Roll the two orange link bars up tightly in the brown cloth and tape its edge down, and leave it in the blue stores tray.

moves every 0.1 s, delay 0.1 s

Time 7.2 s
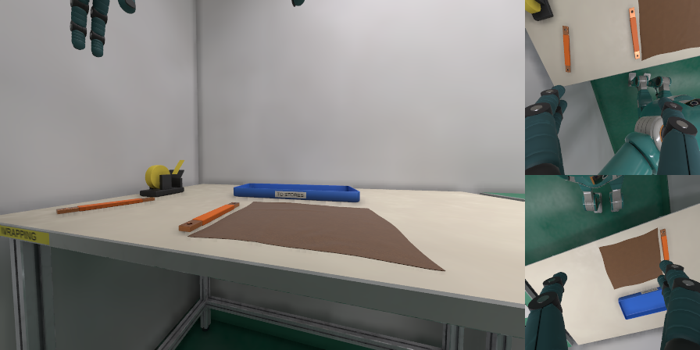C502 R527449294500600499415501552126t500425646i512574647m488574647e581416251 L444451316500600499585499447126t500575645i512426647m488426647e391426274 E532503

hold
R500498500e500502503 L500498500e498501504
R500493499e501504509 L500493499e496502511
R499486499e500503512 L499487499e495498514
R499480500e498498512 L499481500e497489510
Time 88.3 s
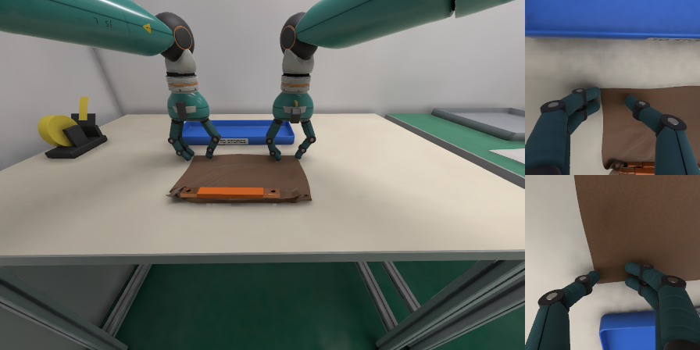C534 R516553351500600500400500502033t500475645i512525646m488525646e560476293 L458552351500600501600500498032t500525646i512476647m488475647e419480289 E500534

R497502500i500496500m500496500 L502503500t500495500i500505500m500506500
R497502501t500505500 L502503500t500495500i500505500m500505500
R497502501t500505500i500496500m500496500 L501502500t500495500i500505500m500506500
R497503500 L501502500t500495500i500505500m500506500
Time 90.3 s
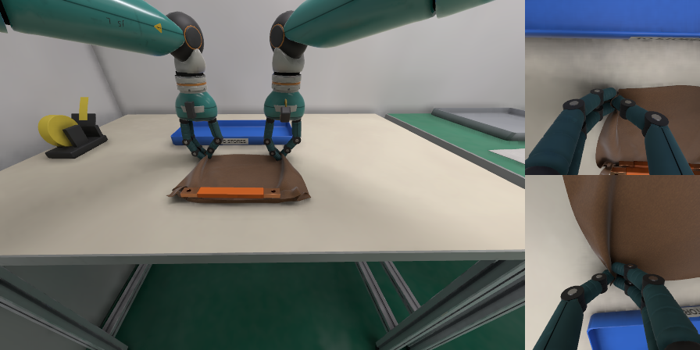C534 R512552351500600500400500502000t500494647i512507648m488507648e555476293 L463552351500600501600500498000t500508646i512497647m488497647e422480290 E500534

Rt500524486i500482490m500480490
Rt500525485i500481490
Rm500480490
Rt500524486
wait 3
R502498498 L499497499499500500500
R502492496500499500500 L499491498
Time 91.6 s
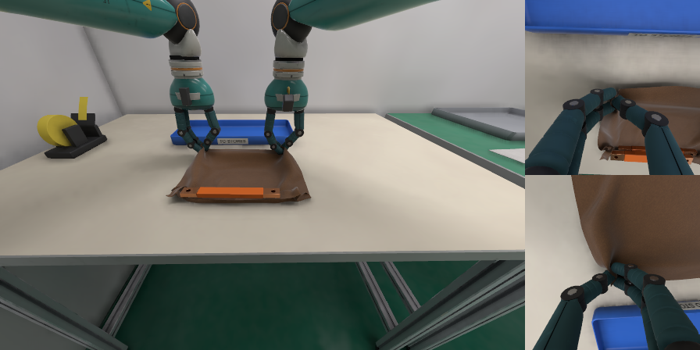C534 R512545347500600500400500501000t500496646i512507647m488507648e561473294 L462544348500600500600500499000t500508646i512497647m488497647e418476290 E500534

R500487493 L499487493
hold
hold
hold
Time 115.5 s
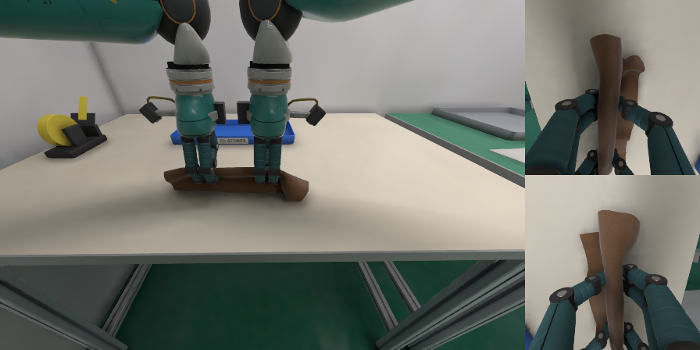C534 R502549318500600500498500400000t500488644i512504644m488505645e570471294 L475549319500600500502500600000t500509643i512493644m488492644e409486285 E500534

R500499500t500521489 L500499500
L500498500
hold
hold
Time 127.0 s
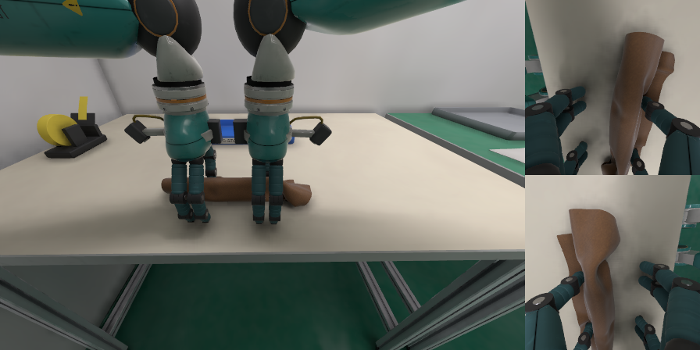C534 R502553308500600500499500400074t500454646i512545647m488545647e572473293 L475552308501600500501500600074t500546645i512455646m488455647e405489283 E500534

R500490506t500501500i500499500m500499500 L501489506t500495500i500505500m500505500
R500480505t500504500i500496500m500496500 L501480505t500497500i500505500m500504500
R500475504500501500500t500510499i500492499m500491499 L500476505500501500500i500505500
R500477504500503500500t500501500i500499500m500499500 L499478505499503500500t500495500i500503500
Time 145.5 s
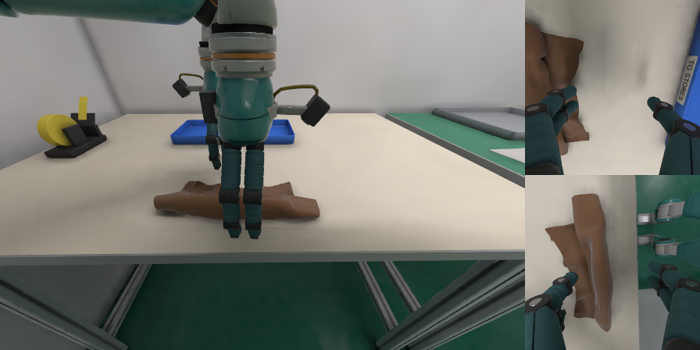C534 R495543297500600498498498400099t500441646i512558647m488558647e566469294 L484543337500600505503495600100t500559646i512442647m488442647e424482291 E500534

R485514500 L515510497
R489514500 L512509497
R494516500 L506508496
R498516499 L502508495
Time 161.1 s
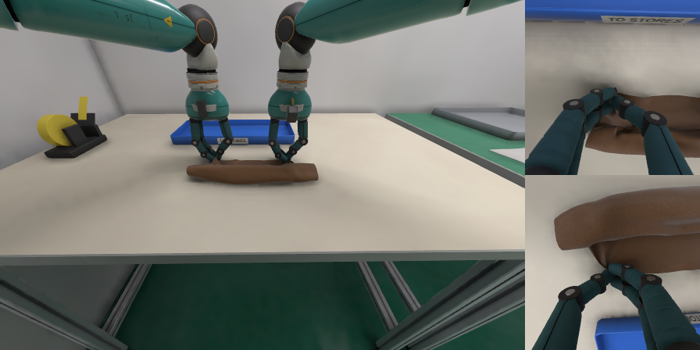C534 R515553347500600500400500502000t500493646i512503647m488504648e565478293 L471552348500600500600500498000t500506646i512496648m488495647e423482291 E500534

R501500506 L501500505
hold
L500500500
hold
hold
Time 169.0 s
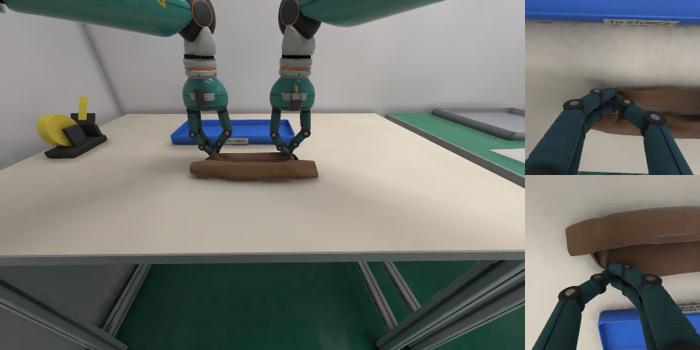C534 R515547344500600500400500502000t500493646i512502647m488503648e567474294 L471546345500600500600500499000t500506646i512496648m488495647e421479291 E500534

R499490479 L500490479
R499494479 L499494480
R500498479 L499499480
R500502481 L499502482
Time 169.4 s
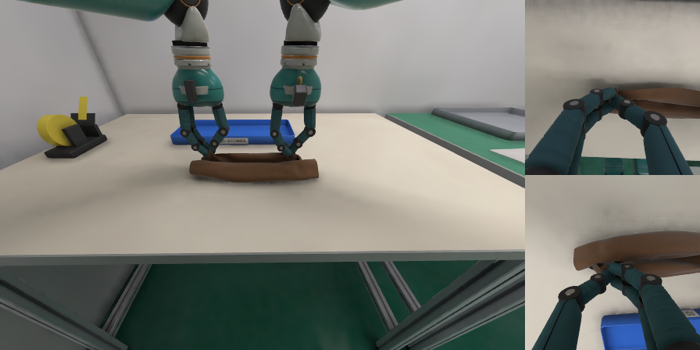C534 R515543334500600500400500502000t500493646i512502647m488503648e576471292 L471543335500600500600500499000t500506646i512496648m488495647e413477289 E500534

R500504484 L500504484
R500505486 L500505486
R500506488 L500506488
R499506489 L500506489
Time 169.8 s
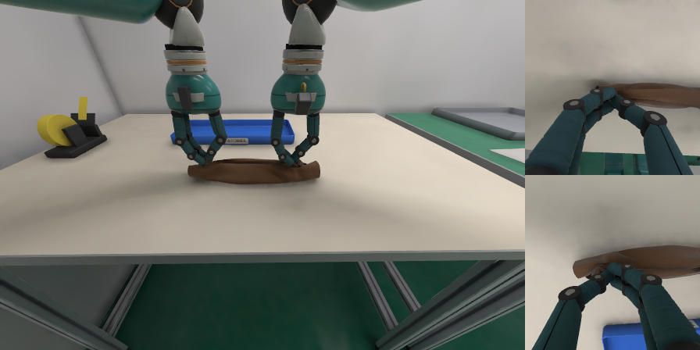C534 R515545328499600500400499502000t500493646i512502647m488503648e578472292 L471544329500600500600500499000t500506646i512496648m488495647e410478288 E500534

R500506489 L500506490
R500504493 L499504493
hold
hold
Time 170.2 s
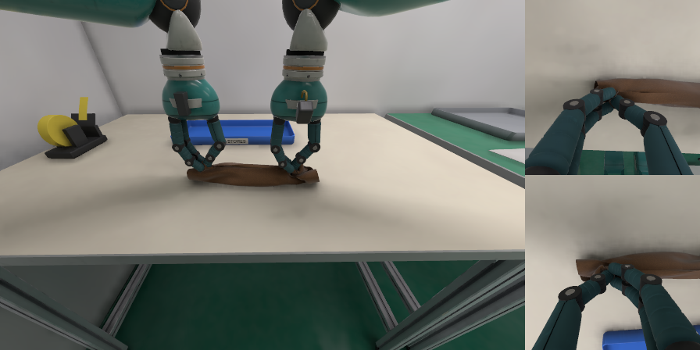C534 R514544324499600500400499501000t500493646i512502647m488503647e579471291 L470544325500600500600500499000t500506646i512496648m488495647e408477286 E500534

hold
hold
hold
hold
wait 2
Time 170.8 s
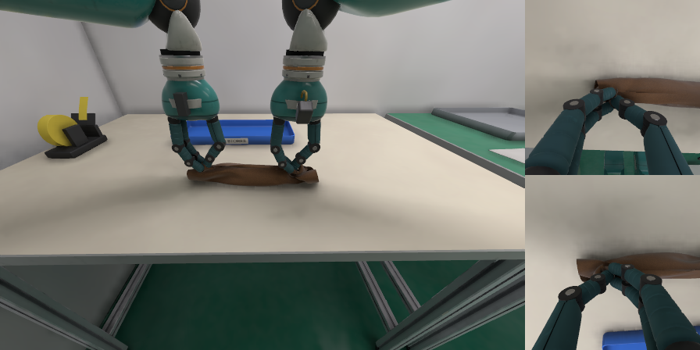C534 R515546325499600500400499502000t500493646i512502647m488503647e580473291 L471545326500600500600500499000t500506646i512496648m488495647e408479287 E500534

hold
hold
hold
hold
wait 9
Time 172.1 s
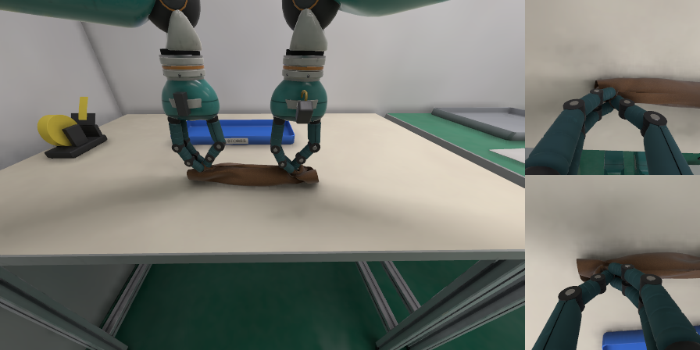C534 R515546325499600500400499502000t500493646i512502647m488503647e580473291 L471545326500600500600500499000t500506646i512496648m488495647e408479287 E500534

hold
hold
hold
hold
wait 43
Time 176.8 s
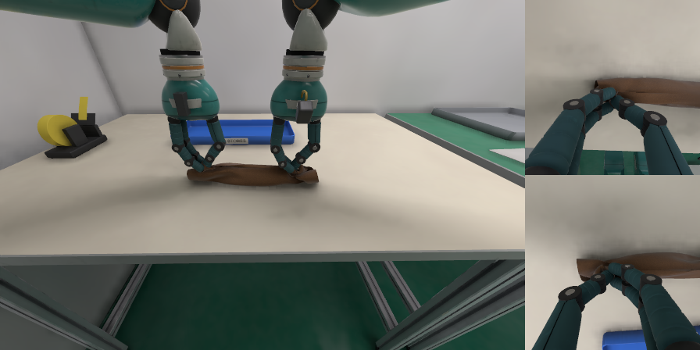C534 R515546325499600500400499502000t500493646i512502647m488503647e580473291 L471545326500600500600500499000t500506646i512496648m488495647e408479287 E500534

hold
hold
hold
hold
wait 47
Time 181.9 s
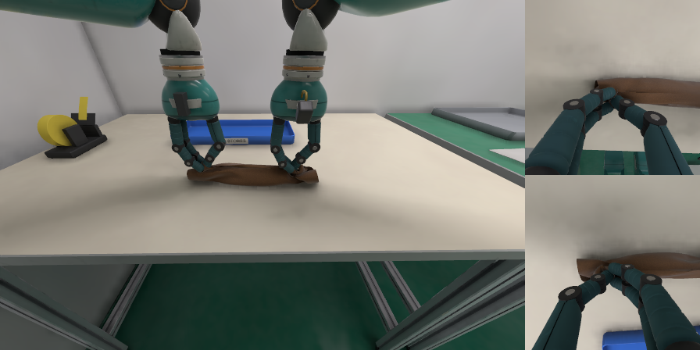C534 R515546325499600500400499502000t500493646i512502647m488503647e580473291 L471545326500600500600500499000t500506646i512496648m488495647e408479287 E500534

hold
hold
hold
hold
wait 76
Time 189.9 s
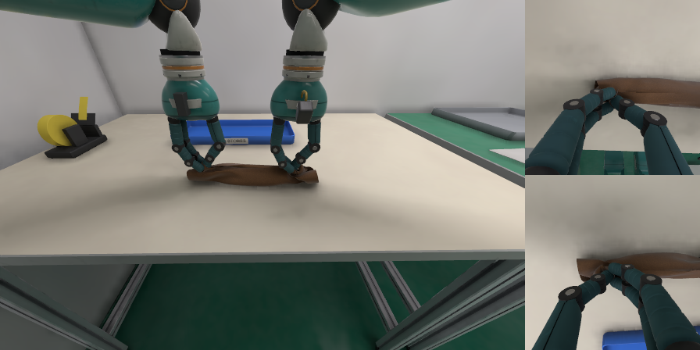C534 R515546325499600500400499502000t500493646i512502647m488503647e580473291 L471545326500600500600500499000t500506646i512496648m488495647e408479287 E500534

hold
hold
hold
hold
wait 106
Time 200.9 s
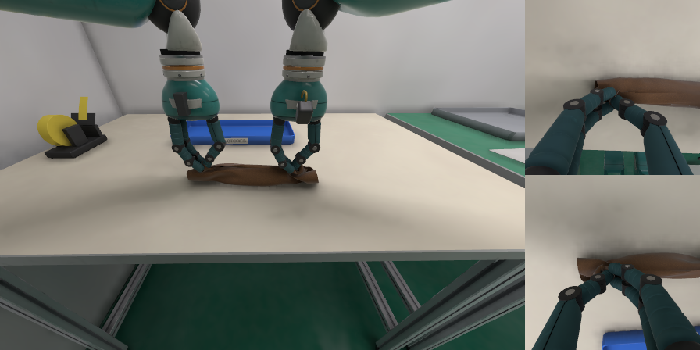C534 R515546325499600500400499502000t500493646i512502647m488503647e580473291 L471545326500600500600500499000t500506646i512496648m488495647e408479287 E500534

hold
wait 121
Lt500481489i500517490m500515492
L498502501t500495495i500504495m500503496
L497501501t500510499i500488498m500489499
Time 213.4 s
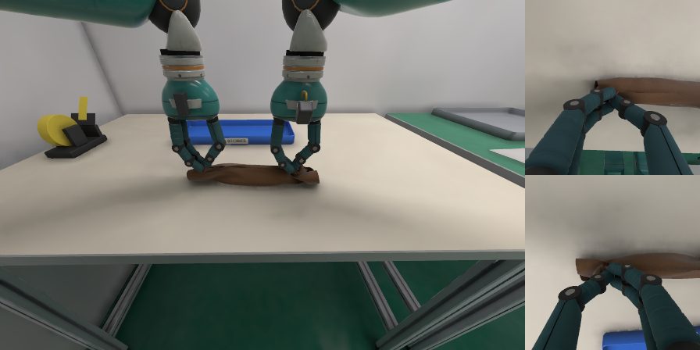C534 R515546325499600500400499502000t500493646i512502647m488503647e580473291 L471545326500600500600500499000t500506645i512496648m488496647e408479287 E500534

L496501501t500516500i500483499m500484500
L497500500t500517502i500482500m500482501
L497499500t500514501i500490500m500490501
L497499500t500510501i500497500
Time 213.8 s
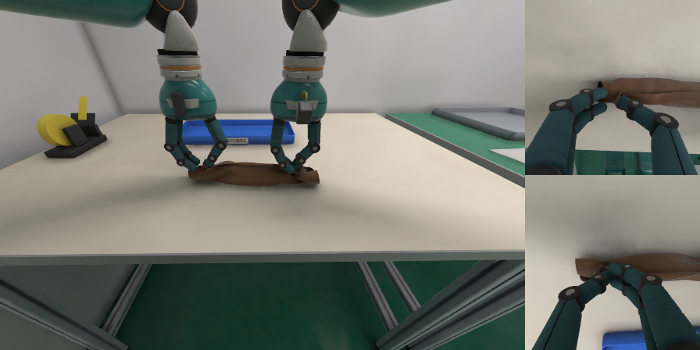C534 R515546325499600500400499502000t500493646i512502647m488503647e580473291 L469545326500600499600500499023t500520645i512480646m488480646e407478286 E500534

L497499500
L498499500
L497498500t500499500m500501500
L496493500t500496500
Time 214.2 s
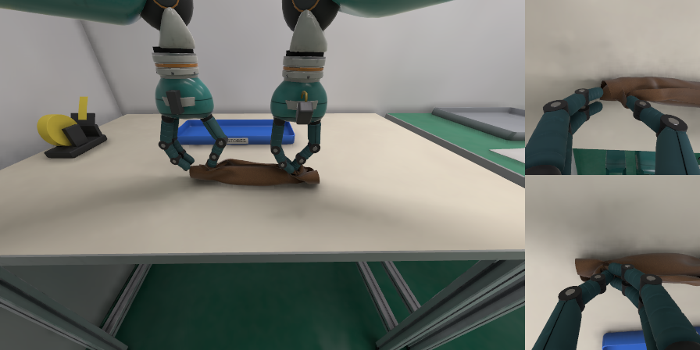C534 R515546325499600500400499502000t500493646i512502647m488503647e580473291 L468545326500600499600500499032t500528646i512479646m488478646e406478286 E500534

L494488500t500495500
L490483502
L486481505
L479479510t500499500
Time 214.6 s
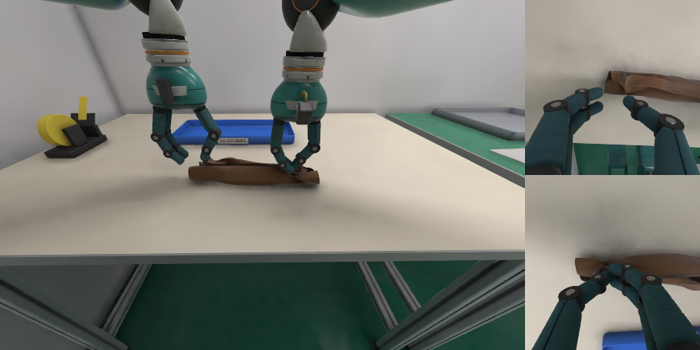C534 R515546325499600500400499502000t500493646i512502647m488503647e580473291 L465540326500600499600500499027t500523645i512479646m488479646e404475285 E500534

L475481512
L482488509
hold
hold
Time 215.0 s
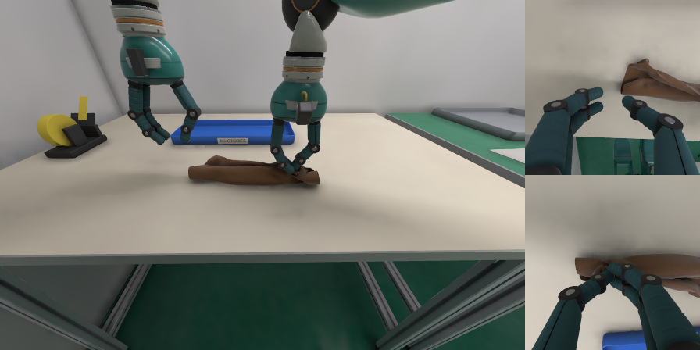C534 R515546325499600500400499502000t500493646i512502647m488503647e580473291 L457533330500600500600500498026t500522645i512479646m488479646e399471283 E500534

hold
hold
L516507511500500497500t500496500i500504500m500504500
L532513522500500493500t500495500
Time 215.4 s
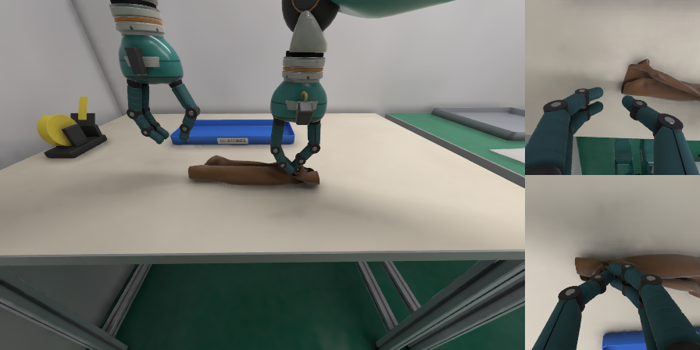C534 R515547325499600499400499502000t500493646i512502647m488503647e580473291 L457532330500600500600500498026t500522645i512479646m488479646e399471283 E500534

L540516526500500491500t500495500i500504500m500505500
L540515526500500491500t500495500i500504500m500505500
L539516525500500491500t500495500i500504500m500505500
L537517523500500492500t500495500i500504500m500505500
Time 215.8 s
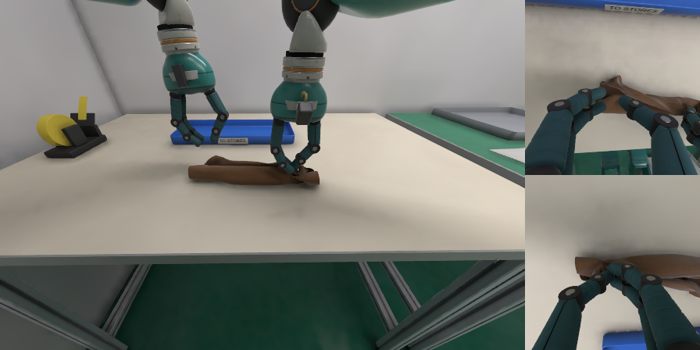C534 R515547325500600500400500502000t500493646i512502647m488503647e580473291 L474539342513599499599487499014t500516645i512484646m488485646e417478290 E500534

L529520515501500494500t500495500i500504500m500505500
L520523505t500495500i500504500m500505500
L511523497501500498500t500495500i500504500m500505500
L506520493t500495500i500505500m500505500
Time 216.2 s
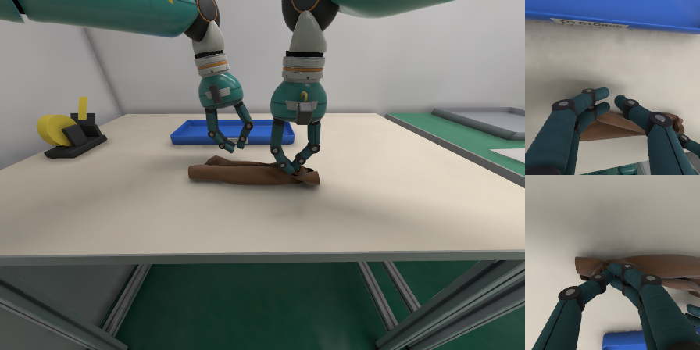C534 R515547325499600499400500502000t500493646i512502647m488503647e580473291 L486548347520598499598480499003t500510645i512489646m488491647e425483291 E500534

L503512489t500496500i500505500m500505500
L501505486i500505500
L499498486t500498499i500501499m500502499
L499496487t500491496i500506497m500507497
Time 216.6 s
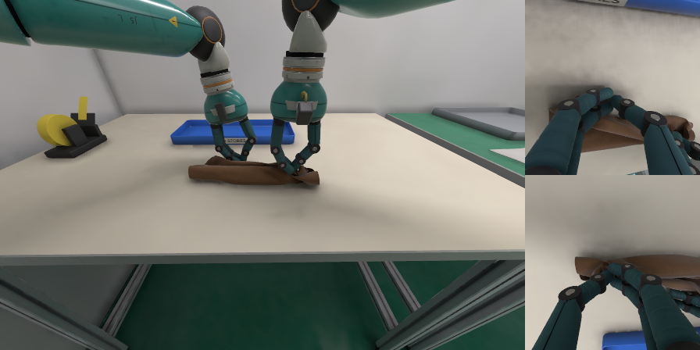C534 R515547325499600499400499502000t500493646i512502647m488503647e580473291 L487552343521598499598479499000t500506646i512493647m488495647e423485290 E500534

L500493490t500484492i500511495m500512494
L500490492t500480489i500515493m500516492
L500489493t500482489
L500489492
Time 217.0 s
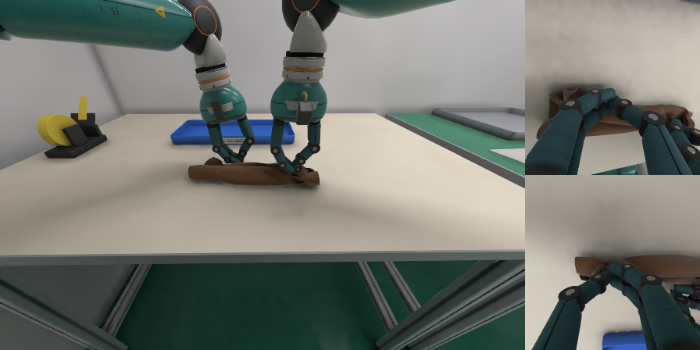C534 R515547325499600499400499502000t500493646i512502647m488503647e580473291 L487549338521598500598479499000t500502644i512496645m488497646e419484289 E500534

L499491491
L499492489
L500494488
L500496488
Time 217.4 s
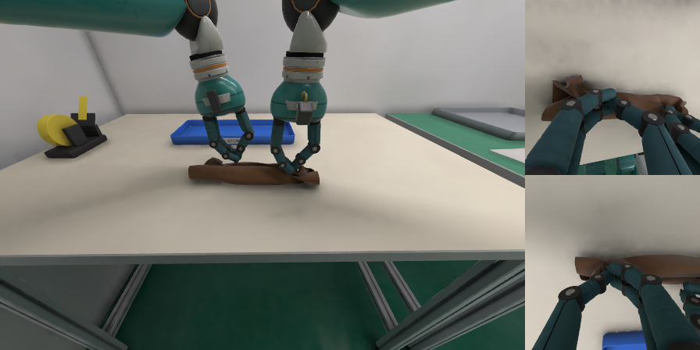C534 R515547325499600499400499502000t500493646i512502647m488503647e580473291 L487545334521598499598479498000t500501643i512497645m488497646e416482289 E500534

L500498487
L500499487
L500500488t500486492i500511495m500513494
L500501488t500491495i500507497m500509496
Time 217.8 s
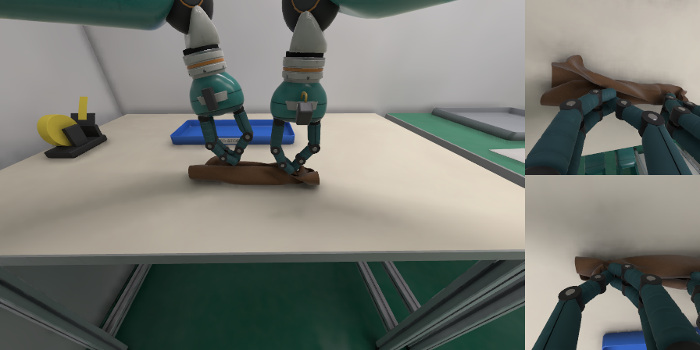C534 R515547325499600499400499502000t500493646i512502647m488503647e580473291 L486544328521598499598479499000t500501643i512497645m488497646e412482288 E500534

L500501489t500497498i500502499m500504498
L500501490t500502500i500498501m500499500
L500501493
hold
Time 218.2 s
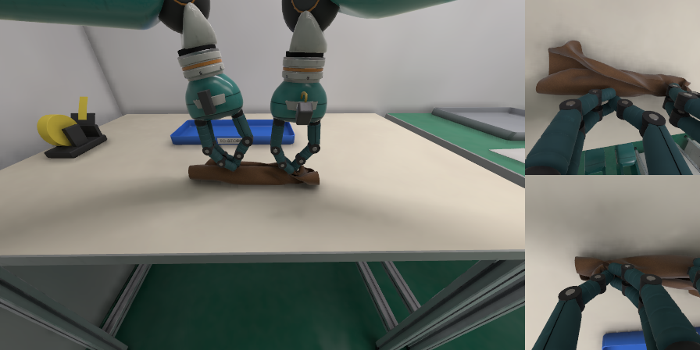C534 R515547325499600499400499502000t500493646i512502647m488503647e580473291 L486544324521598499598479499000t500503644i512496645m488497646e410483287 E500534

L500500500m500501500
hold
hold
hold
R500498501502500500500 L496487500
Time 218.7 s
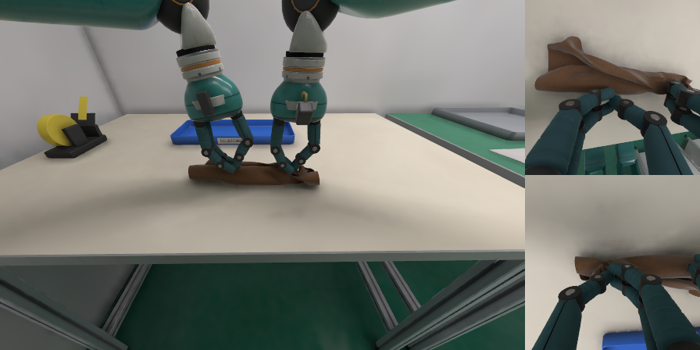C534 R515547325499600499400499502000t500493646i512502647m488503647e580473291 L486544323521598499598479499000t500504644i512495646m488496646e410483287 E500534

R500496501505500500500e503493500 L492475501500499501500t500508501i500492501m500492501
R500495501506500500500 L492475504500495501500t500523502i500481502m500478502
R500496501505500499500 L495484506500491502500t500527502i500476501m500472501
R500496502505500499500 L497491508499487503500t500526500i500475500m500476500
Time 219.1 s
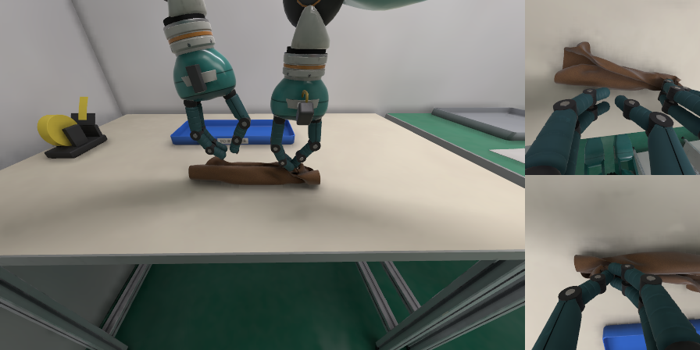C534 R515545325500600506400500502000t500493646i512502647m488503647e581471291 L484536324520598500598480503016t500517646i512484647m488484648e408478287 E500534

R501496503505500500500 L499494509498484504500m500484499
R501497503504499500500 L499497509498483504500i500491499
R500498504504500500500 L500498510499483504500t500502500m500497499
R499498504503500500500 L499498511499483504500
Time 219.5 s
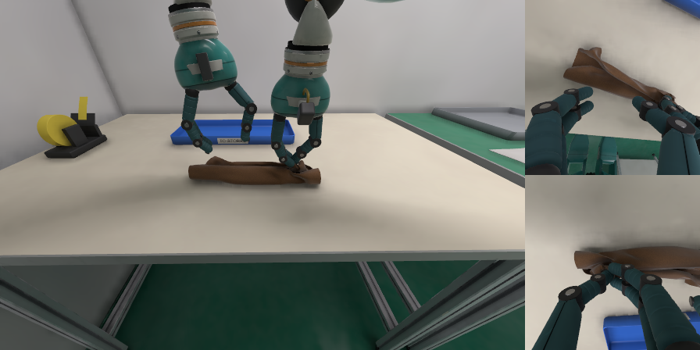C534 R515544327500599513400500501000t500493646i512502647m488503647e582470291 L483534328514599501595486526056t500537645i512464647m488464647e411476288 E500534

R500499504503500500500 L499498511499482504500
R500499505504500500500 L500498510499482504500
R500499505504500500500 L500499510499483504500
R500499505503500500500 L501500510498483504500
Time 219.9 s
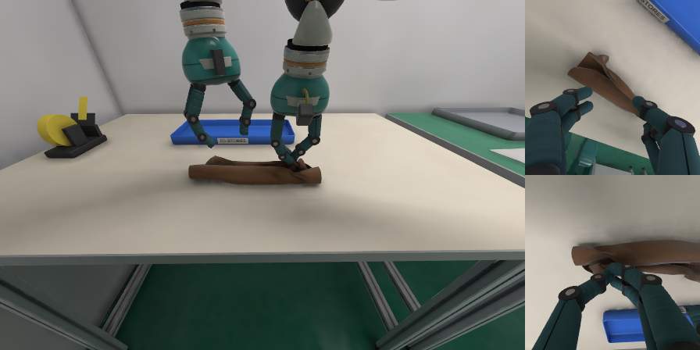C534 R515543329500598518400500502000t500493646i512502647m488503647e582470291 L483533332508600502586492550056t500537646i512464646m488464647e415474290 E500534

R500499504503500500500 L501500510498483504500
R500499504504500500500 L502500509499483504500
R500500504504500500500 L502501509499483504500
R500501505503500500500 L503502510496483504500
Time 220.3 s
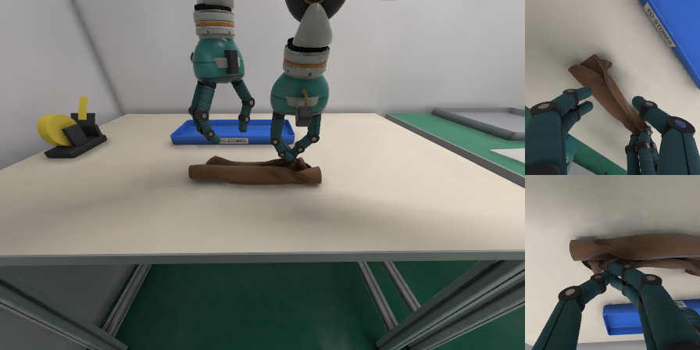C534 R515543331500597523400500501000t500493646i512502647m488503647e582469291 L483533337501600501571499571056t500537646i512464646m488464647e422474292 E500534

R500501505503500500500 L504502511493484504500
R501501504503500500500 L505504511492484503500
R500501504503500500500 L505505511493485503500
R500502504503500500500 L506505510492485503500
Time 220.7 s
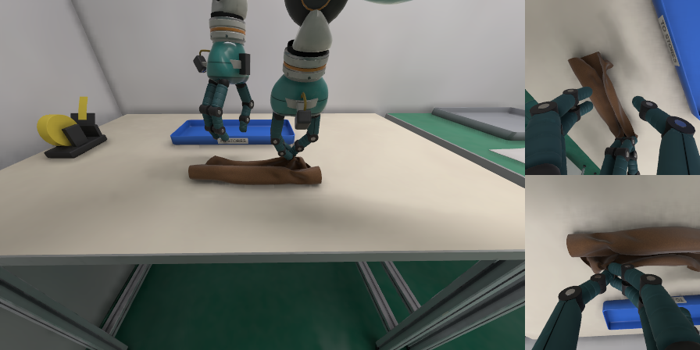C534 R515543333500596527400500502000t500493646i512502647m488503647e582470291 L485534341497599490551510585056t500537646i512464646m488464647e432473294 E500534

R500502504504500500500 L506506509492485503500
R500502503503500500500 L506506507494487503500
R500502503502500500500 L504505505495490503500
R500501503502500500500 L503504504495491502500
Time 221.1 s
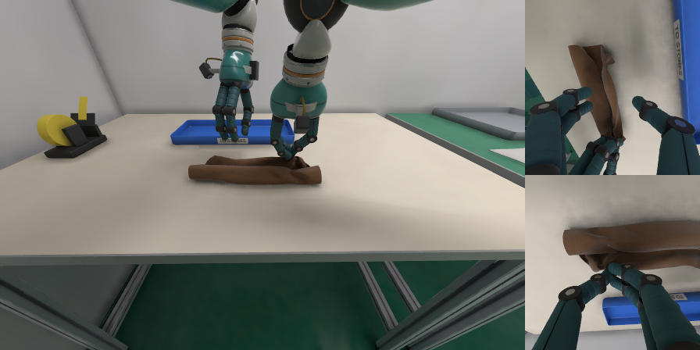C534 R515544335500595532400500502000t500493646i512502647m488503647e582470291 L487537345496598479533522592056t500537646i512464646m488464647e449474294 E500534

R501501503502500500500 L502503502497493501500
R501502503503500500500 L501501501499497501500
R500502503
R499501502501500500500
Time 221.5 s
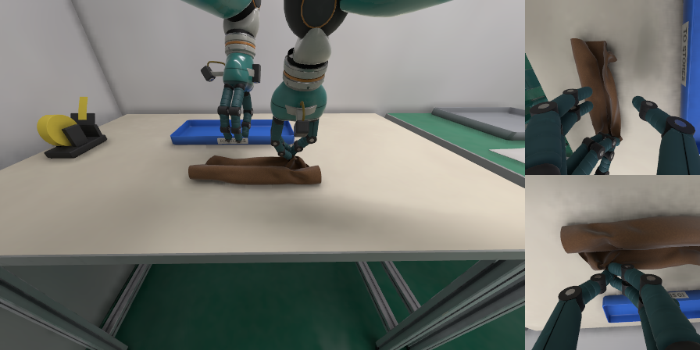C534 R515545336501594535400500502000t500493646i512502647m488503647e583471291 L488538346496597474525526593056t500537646i512464646m488464647e463473291 E500534

L500499501
Le498500501
hold
hold
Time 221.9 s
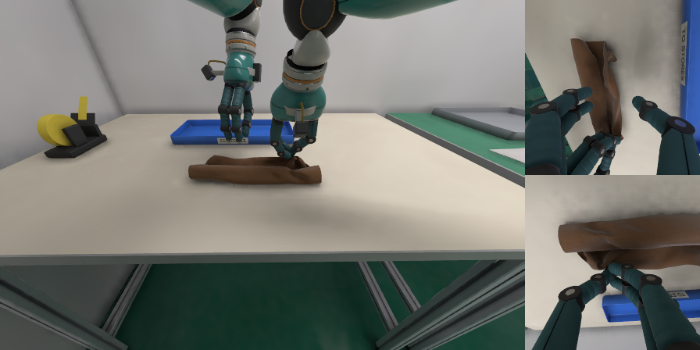C534 R515545337501594535400500502000t500493646i512502647m488503647e582471291 L488537346496597475525526593056t500537646i512464646m488464647e465472291 E500534

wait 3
R500500500
R500499501
R500497503501500500500
R500496504
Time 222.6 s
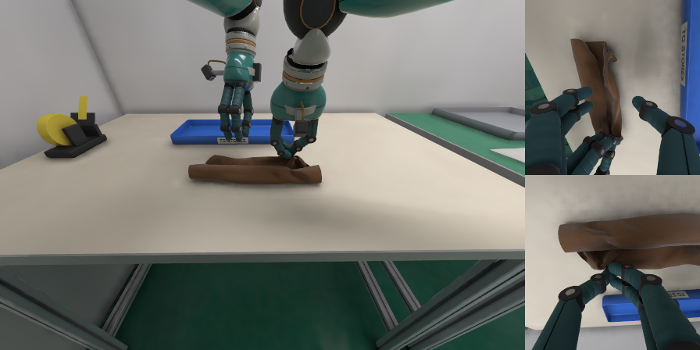C534 R515544337501594535400500502000t500493646i512502647m488503647e583471291 L488537346496597475525526593056t500537646i512464646m488464647e465472291 E500534

R500497505501500500500
R500497504
R500497504501500500500
R500496504
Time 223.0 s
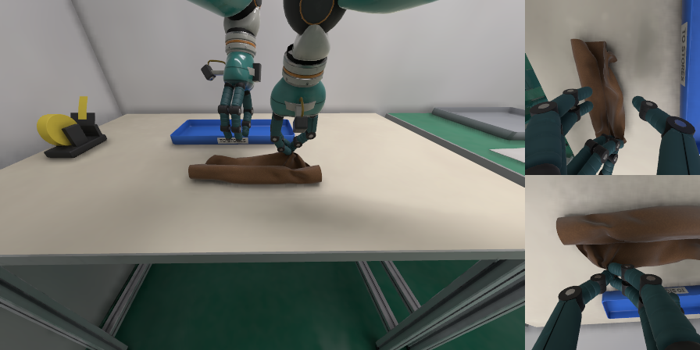C534 R515543339500593536400500502000t500493646i512502647m488503647e582470291 L488537346496597475525526593056t500537646i512464646m488464647e465472291 E500534

R500497504
R500497504501500500500
R500497505
R500498505
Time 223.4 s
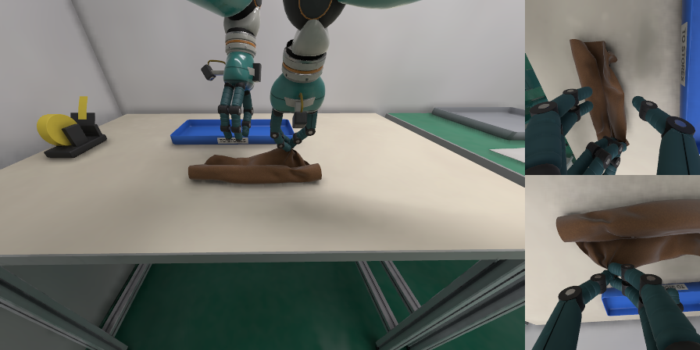C534 R515542340501593537400500502000t500493646i512503647m488503647e582470291 L488537346496597475525526593056t500537646i512464646m488464647e465472291 E500534

R500499505
R501499505
R501499505
R500500505e496496501
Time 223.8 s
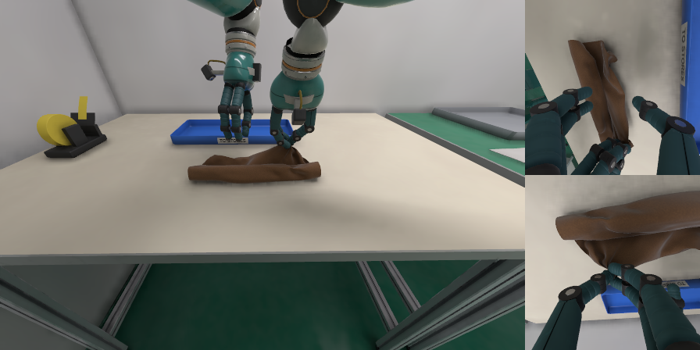C534 R515541342500593538400500502000t500493646i512503647m488503647e581470291 L488537346496597475525526593056t500537646i512464646m488464647e465472291 E500534

R500500505 Le499500500
R501499504
hold
hold
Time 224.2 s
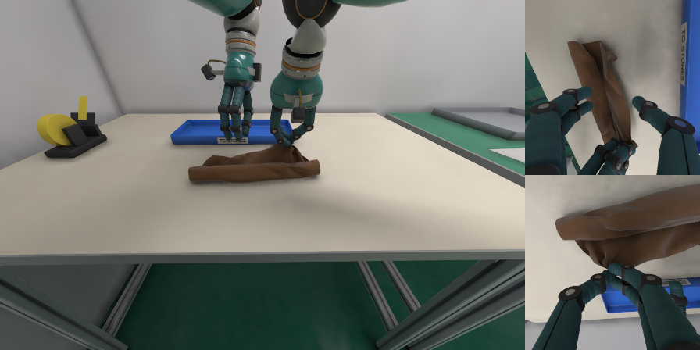C534 R515541344501593538400500502000t500493646i512503647m488503647e580469292 L488537346496597475525526593056t500537646i512464646m488464647e465472291 E500534

hold
R500500500
hold
L500501500t500503500i500497500m500496500
L501503498500497498500t500512500i500489500m500488500
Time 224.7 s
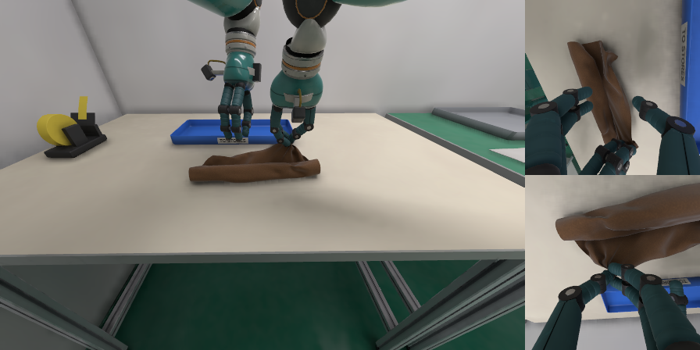C534 R515541345501593538400500502000t500493646i512503647m488503647e580469292 L488537346496597475525526593056t500537646i512464646m488464647e465472291 E500534

L501504494500495496500t500520500i500481500m500480500
L499503492500493495500t500521500i500477500m500477500
L500503492500493494500t500516500
L502504492500493494500
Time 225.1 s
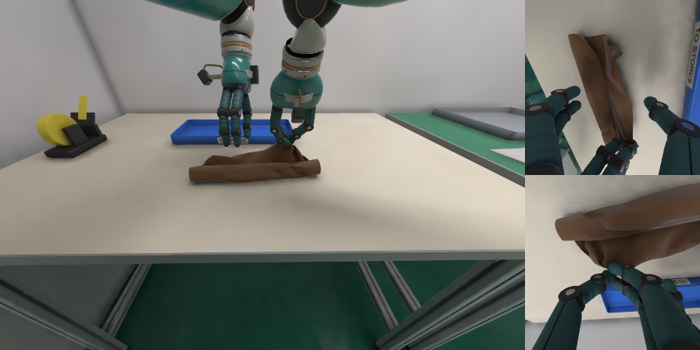C534 R515541345501593538400500502000t500493646i512503647m488503647e581469292 L488539343503597475519524595097t500557646i512444647m488443647e451475294 E500534

L502504492499494494500
L501503493499494494500
L500504493500493494500
L501505492500494494500
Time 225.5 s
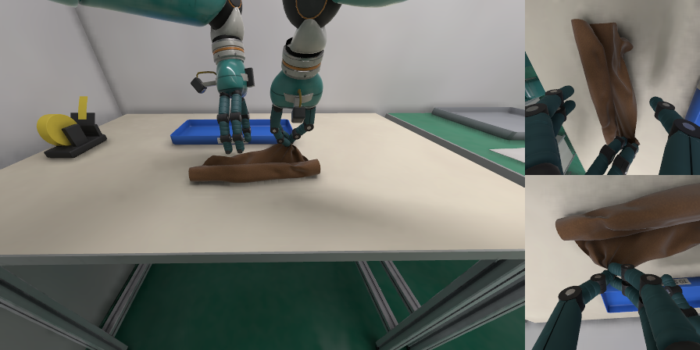C534 R515541345500593538400500502000t500493646i512503647m488503647e580469292 L489540340514596475512524596107t500563646i512438647m488438647e440478294 E500534

L501505493499494495500
L501506495499496497500
L500506497
L500507498
